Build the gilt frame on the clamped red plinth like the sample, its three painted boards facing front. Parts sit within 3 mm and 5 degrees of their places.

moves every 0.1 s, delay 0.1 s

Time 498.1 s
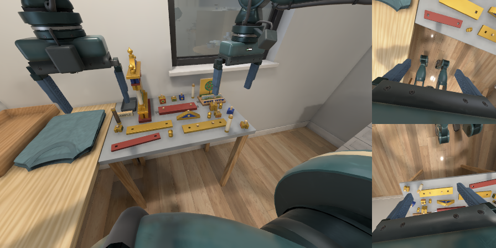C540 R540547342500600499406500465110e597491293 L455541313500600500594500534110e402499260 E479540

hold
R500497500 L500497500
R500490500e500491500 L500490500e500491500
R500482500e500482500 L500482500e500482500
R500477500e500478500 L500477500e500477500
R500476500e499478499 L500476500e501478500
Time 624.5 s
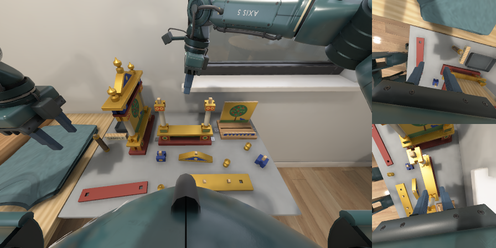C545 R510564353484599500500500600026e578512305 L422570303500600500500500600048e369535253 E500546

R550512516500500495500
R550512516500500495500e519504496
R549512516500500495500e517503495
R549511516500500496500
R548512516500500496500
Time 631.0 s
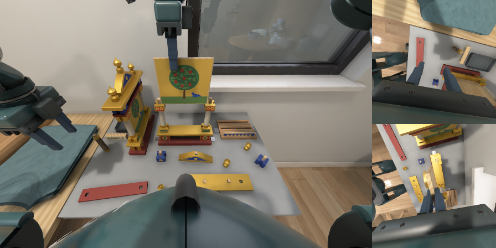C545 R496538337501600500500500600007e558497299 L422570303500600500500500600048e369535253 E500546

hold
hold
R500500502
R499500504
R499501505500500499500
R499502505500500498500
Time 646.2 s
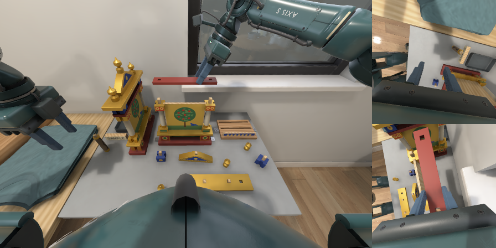C545 R514556357456590499500501600039e589519303 L422570303500600500500500600048e369535253 E500546

R500501481
R500503476
R500507475
R500511479
R501513486
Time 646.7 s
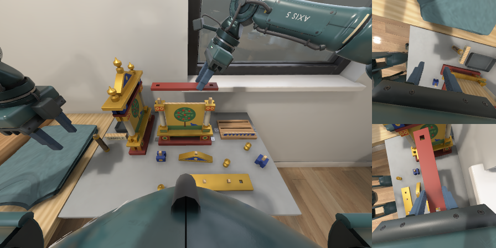C545 R514558346456590500500500600039e597519299 L422570303500600500500500600048e369535253 E500546

R501512493
R500509497
hold
R500501500
hold
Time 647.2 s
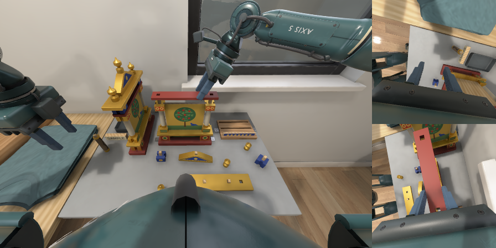C545 R514563343456590499500501600039e599521299 L422570303500600500500500600048e369535253 E500546

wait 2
R500502500
R500505500500501500500
R500506500
R500505500
R500505500
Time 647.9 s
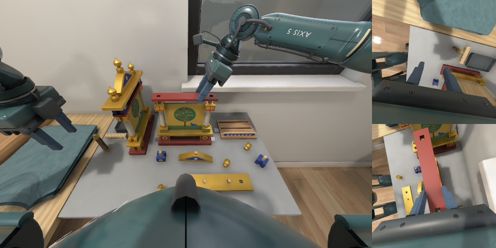C545 R514565343456590500501501600039e599522299 L422570303500600500500500600048e369535253 E500546

R500505501
R500505500
R500506500
R500506500
R500506500
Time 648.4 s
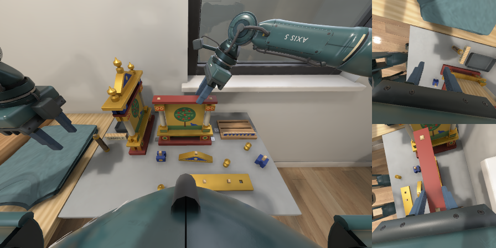C545 R514568343456590500501501600039e599523299 L422570303500600500500500600048e369535253 E500546

R500505500
R500505500
hold
hold
hold
R500502500500500500513
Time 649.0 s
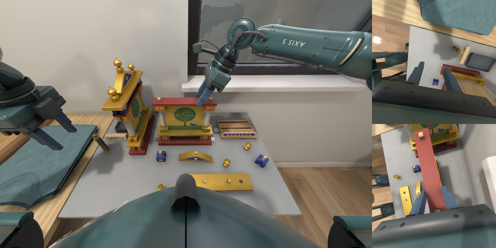C545 R514569343456590500501500600039e599524299 L422570303500600500500500600048e369535253 E500546

R500501499
R500500499
hold
hold
hold
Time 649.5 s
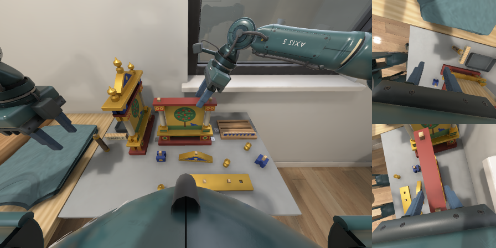C545 R514569343456590500501500600052e599524299 L422570303500600500500500600048e369535253 E500546

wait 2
R497490499e496491500
R493481496500500499503
R480481487500500498500
R467485478500500497500
R458490472500499496500
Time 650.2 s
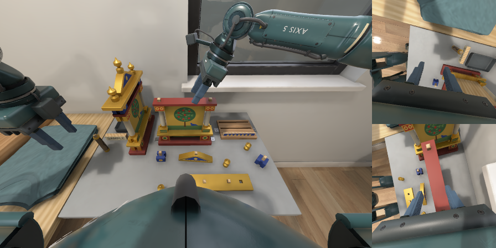C545 R506562338459591500501500600055e594517300 L422570303500600500500500600048e369535253 E500546

R454495470500500496500
R454503470500500497500
R456511471500500497500
R462525474500500497500e465495507
R469538480500500497500
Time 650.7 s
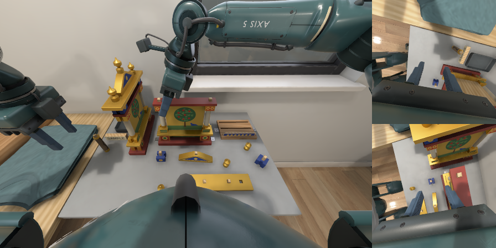C545 R482566323465594500501500600055e575511305 L422570303500600500500500600048e370535253 E500546

R479548487500500497500
R489553493500500497500
R496556497500500497500
R500555499501500497500
R501549500501500497500
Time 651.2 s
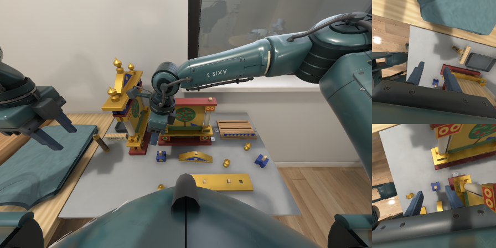C545 R476595319471596500501500600055e564521310 L422571303500600500500500600048e369535253 E500546

R501541500500499497500e489516504
R501530500500500498500
R501520501
R500510500
R500503500
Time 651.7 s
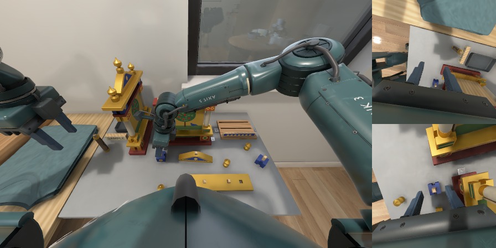C545 R476609318474597500501500600055e560528311 L422571303500600500500500600048e369535253 E500546

hold
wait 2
R500510500
R500522499
R500528499
R500527499500499500500
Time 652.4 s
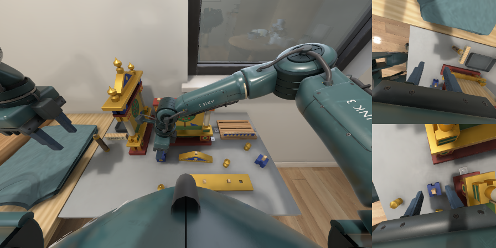C545 R476616318474597500500500600055e559532312 L422571303500600500500500600048e369535253 E500546

R500522499
R500515500
R500507500
R500503500
hold
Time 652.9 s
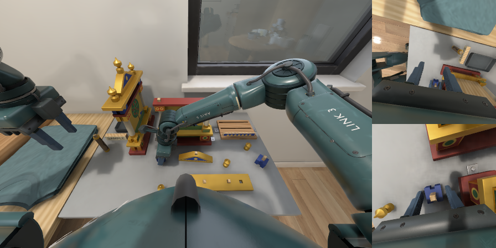C545 R476624318474597500499500600055e558536312 L422570303500600500500500600048e369535253 E500546

R500500500500500500471
hold
hold
hold
hold
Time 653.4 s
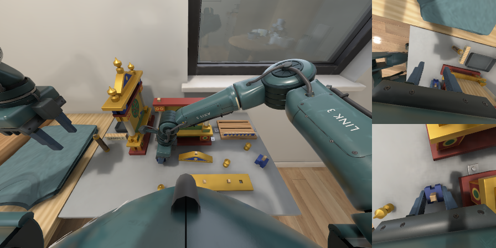C545 R476624318474597500499500600036e558536312 L422571303500600500500500600048e369535253 E500546

hold
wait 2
R500490500
R500480500
R502468499
R503459497
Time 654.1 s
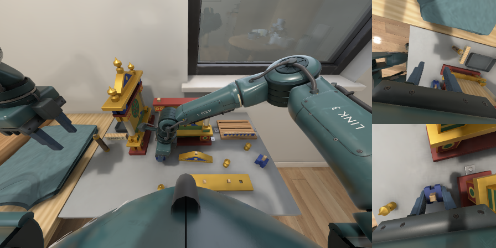C545 R477618318474597500500500600035e560532312 L422571303500600500500500600048e369535253 E500546

R504452497e511471495
R505449497e511469493
R505448499
R505448503
R505449509
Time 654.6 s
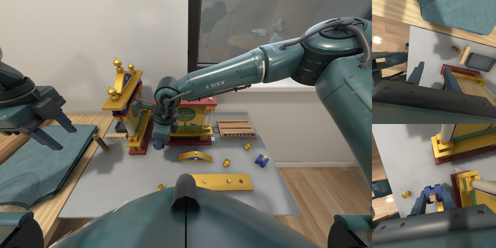C545 R479591317474597500500500600035e566517308 L422570303500600500500500600048e369535253 E500546

R505450515
R505453520
R505454524500501500500
R505457528
R504460530500500500500
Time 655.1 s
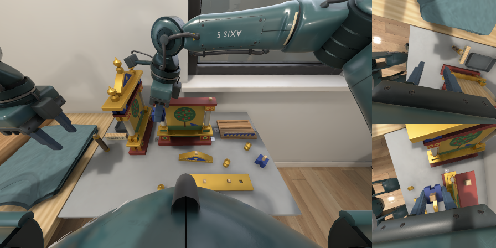C545 R482565327474597500500500600035e568510305 L422570303500600500500500600048e369535253 E500546

R504468529
R503479526
R503497522
R502512517
R501518510e499506503
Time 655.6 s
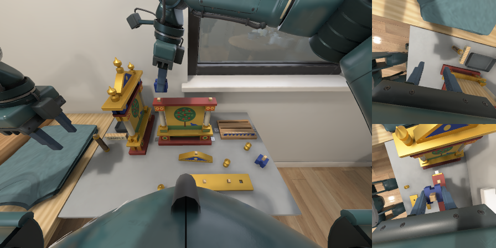C545 R484555341474597500500500600035e564510306 L422570303500600500500500600048e369535253 E500546

R501516504
R501509501
hold
R500500500
hold
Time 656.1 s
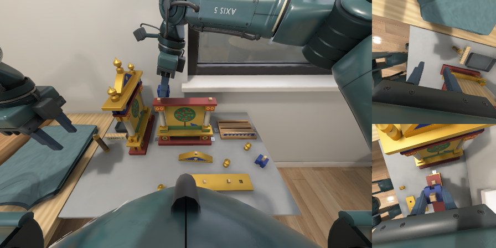C545 R484560343474597500500500600035e565512307 L422570303500600500500500600048e369535253 E500546

hold
R499500500
R497501500
R495501501
R495501501
R495501501
R495501500
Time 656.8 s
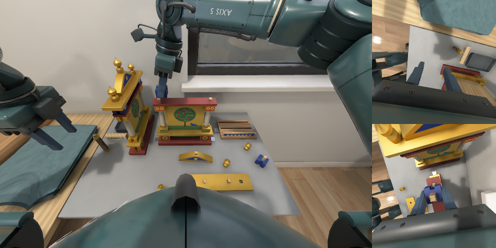C545 R482561343474597500500500600035e562512307 L422570303500600500500500600048e369535253 E500546

R495501500
R495501501
R495502501
R495502501
R497503500
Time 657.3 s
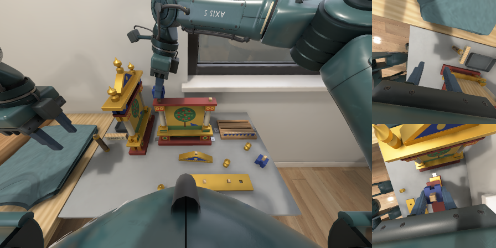C545 R479562344474597500500500600035e559513307 L422570303500600500500500600048e369535253 E500546

R499504500
R500505500
R500505500
R500505500
R500505500
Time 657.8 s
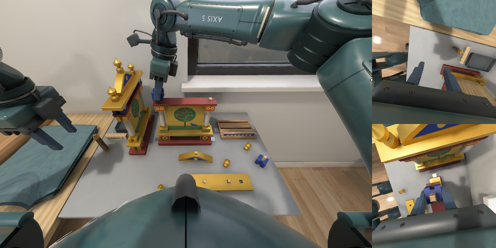C545 R479564344474597500500500600035e559514308 L422570303500600500500500600048e369535253 E500546

R500505500
R500505500
R500505500
R500505500
R500504500
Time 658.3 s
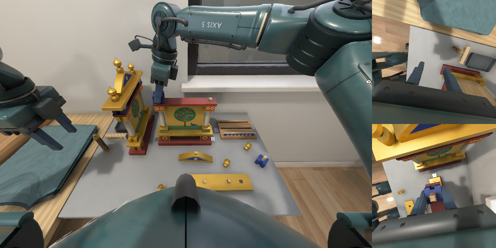C545 R479567343474597500500500600035e560515308 L422570303500600500500500600048e369535253 E500546

hold
hold
R500501500499500500512
R500500500
hold
hold
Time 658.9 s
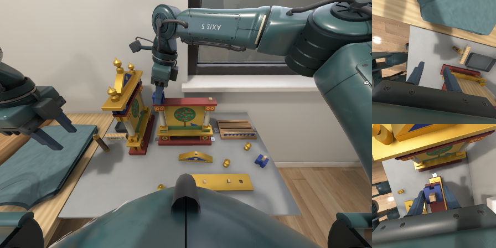C545 R479567343474597499500501600047e560515308 L422570303500600500500500600048e369535253 E500546

hold
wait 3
R500490500
R500479500
R500470499
R502468498500499500507
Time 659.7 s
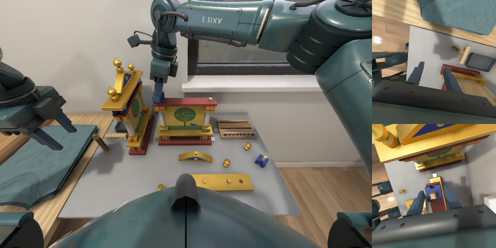C545 R479561343474597499500501600047e559512307 L422570303500600500500500600048e369535253 E500546

R511476493500497499500
R522490487500495498500
R533504481500493497500
R540515477501491497500e543499495
R543522475500490497500e546502493
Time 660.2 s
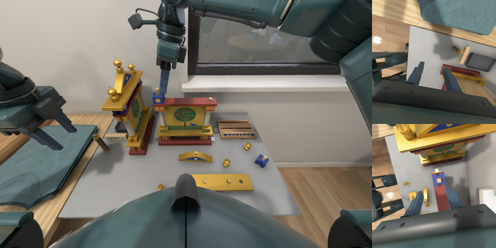C545 R490555337478597498492500600054e572509304 L422570303500600500500500600048e369535253 E500546

R543524474500490497500
R543526475500491496500
R543526476500491496500
R543526477500490496500
R544527479501490497500
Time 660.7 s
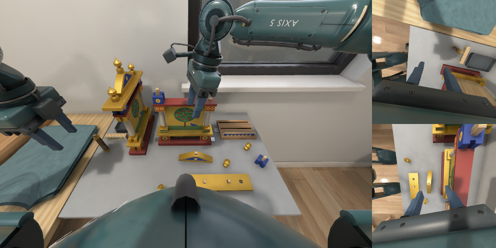C545 R513568323484599496474500597054e595514298 L422571303501600500500500600048e369535253 E500546

R544527482501491497500
R545527485501491496500e534513480
R546528488501490496500e533514478
R546528490501490497500e532516476
R547529492501491497500
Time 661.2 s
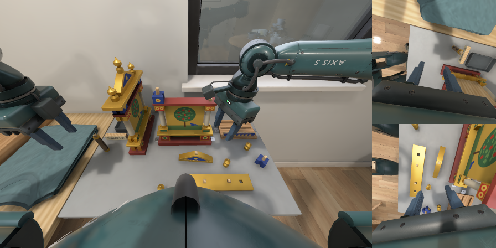C545 R538583314490599496456500590054e614522287 L422570303501600500500500600048e370535253 E500546

R547529495501491496500
R547528498501490496500
R547528500502490497500
R547528500502491497500
R545526500502491497500e517513471
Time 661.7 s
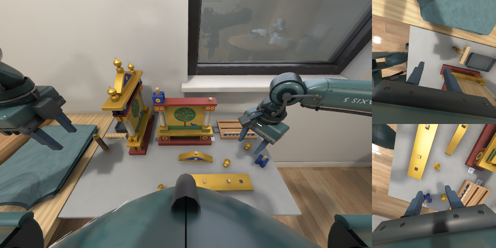C545 R563598312496600497441500581054e628533270 L422570303500600500500500600048e369535253 E500546

R540524500502492497500e513508474
R533520500502494498500
R524514500501495499500
R516509500501496499500
R508505501
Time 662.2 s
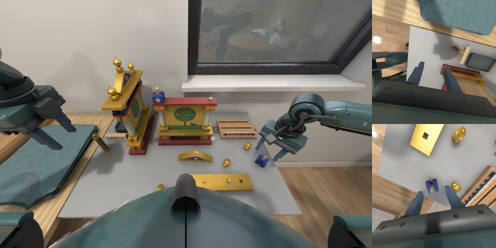C545 R581609312499600500431500573054e633537259 L422570303500600500500500600048e369535253 E500546

hold
R500500500
hold
hold
hold
R500511500
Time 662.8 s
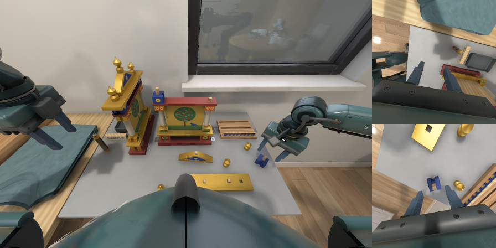C545 R582609312500600500431500572054e633537259 L422570303500600500500500600048e369535253 E500546

R499522500
R499527499
R499526499500499500500
R500521500
R500515500
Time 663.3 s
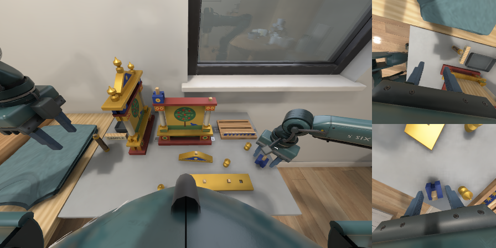C545 R582622311500600500430500571054e632540263 L422570303500600500500500600048e369535253 E500546

R500507500
hold
hold
R500500500500500500471
hold
hold
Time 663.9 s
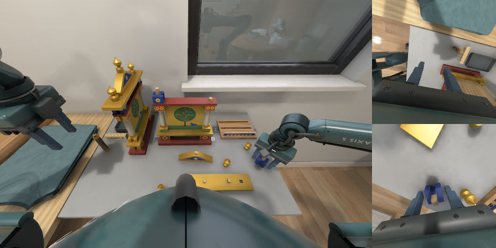C545 R582624311500600500430500571046e632540263 L422570303500600500500500600048e369535253 E500546

hold
hold
hold
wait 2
R499491501500502500500
R496481503500504500500
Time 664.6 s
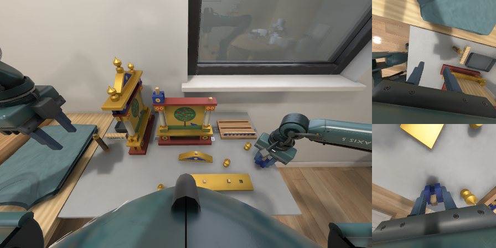C545 R582623311500600500431500572035e632540263 L422570303500600500500500600048e369535253 E500546

R489472507500507500500
R481467511500509500500
R476463514500511500500e490484520
R472460516500513500500e486482525
R470460518500513500500e483481527
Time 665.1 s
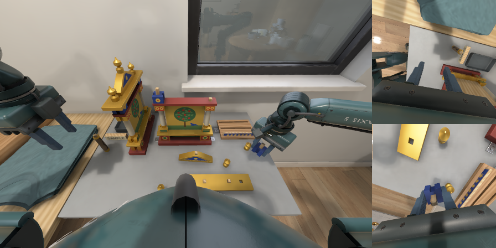C545 R572605318500600500445500584035e628534271 L422570303500600500500500600048e369535253 E500546

R469462518500513500500e482482526
R470462518500513501500e479481525
R470462518500512501500e477480524
R469462518500512500500e475478523
R469462518500513500500
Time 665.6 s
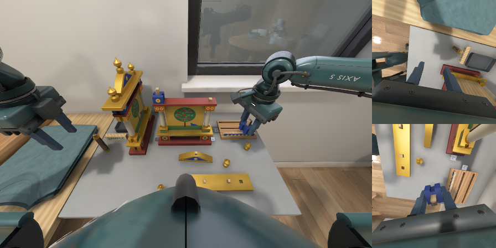C545 R555584328500600500466500594035e616523285 L422570303500600500500500600048e369535253 E500546

R469462518500513500500
R469462518500512501500
R470464518500512501500
R471466518500512500500
R472473517500510500500
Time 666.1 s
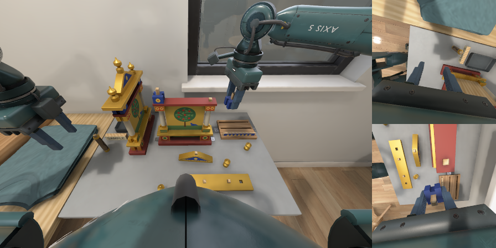C545 R539564338500600500490500599035e600513295 L422570303500600500500500600048e369535253 E500546

R476481514501508500500
R484494510501506500500
R490503507500505500500
R495506503
R499502501
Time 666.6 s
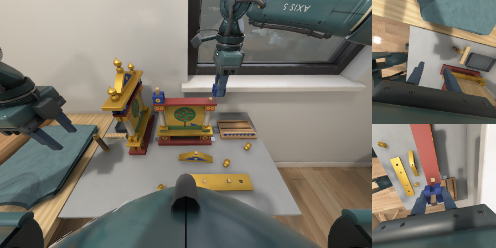C545 R531560343500600500501500600035e591511299 L422570303500600500500500600048e369535253 E500546

hold
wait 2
R499500500
R497501500
R495501500
R495501500
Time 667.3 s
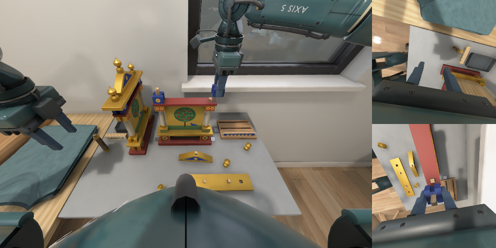C545 R530561343500600500500500600035e591511299 L422570303500600500500500600048e369535253 E500546

R495501500
R495501500
R495501501e496497500
R495502501
R495502500
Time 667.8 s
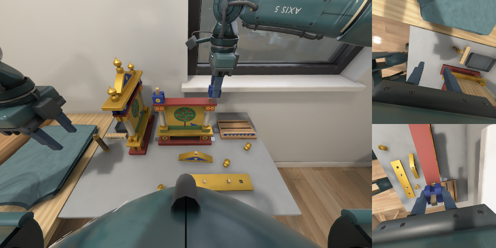C545 R527561343500600500500500600035e588510300 L422570303500600500500500600048e369535253 E500546

R496502500
R497503500
R499504500
R500505500
R500505500
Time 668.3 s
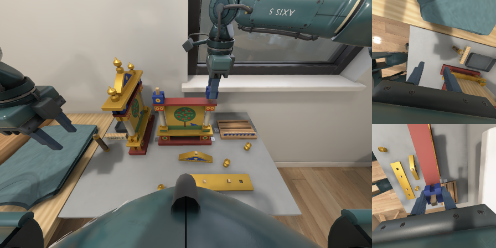C545 R526563343500600500500500600035e588511301 L422570303500600500500500600048e369535253 E500546

R500505500
R500505500
R500505500
R500505500
R500505500
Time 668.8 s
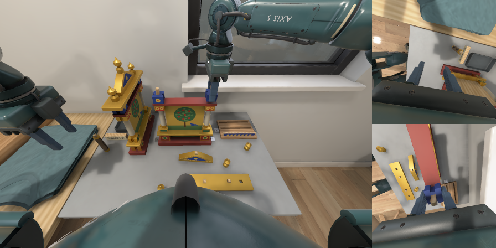C545 R525566343500600500500500600035e588512301 L422570303500600500500500600048e369535253 E500546

R500505500
R500504500
hold
hold
R500501500500500500513
R500500500
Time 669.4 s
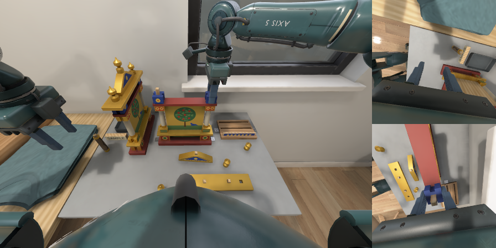C545 R525567343500600500500500600035e588512301 L422570303500600500500500600048e369535253 E500546

hold
hold
hold
hold
hold
R500490500
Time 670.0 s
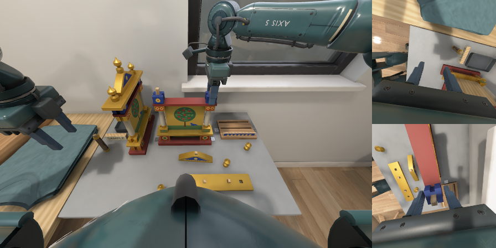C545 R525567343500600500500500600048e588512301 L422570303500600500500500600048e369535253 E500546

R500479500
R500469500
R503467500500500500478
R515474501
R528485503
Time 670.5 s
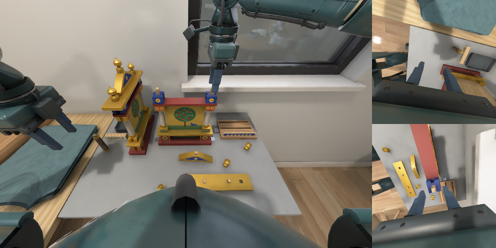C545 R528553344500600500500500600035e588507299 L422570303500600500500500600048e370535253 E500546

R541495505e526501488
R549503505e532505485
R551513505e533511485
R547523505e530515487
R538534504
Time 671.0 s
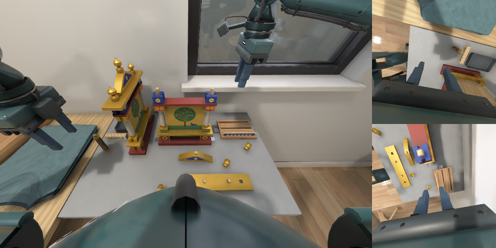C545 R553557346500600500500500600026e604512291 L422570303500600500500500600048e369535253 E500546

R529543504
R518550502
R511553501
R505553501
R502551501e502518504
